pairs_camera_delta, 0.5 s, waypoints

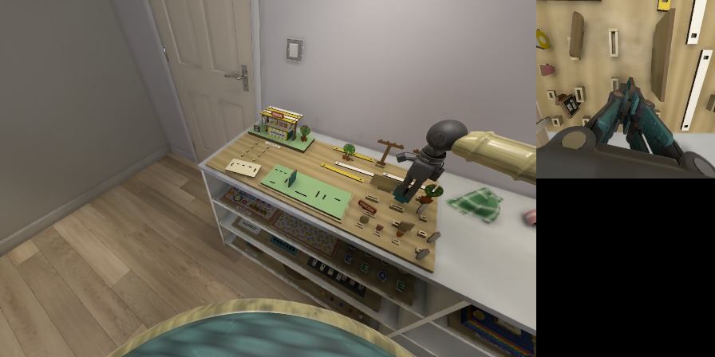R 494 46 725, 0 72 70, 75 -46 48, 5. Base. Head 9 44. Camera 630, 0 -72 -69

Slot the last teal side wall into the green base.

position x=-102 y=-34 z=-13 rotation rx=-0.1 ry=+17.7 rz=+17.1 grip=-5 | base forward=+0 left=+0 turn_left=+0.0 | head pan=+0.1 tilt=+0.0
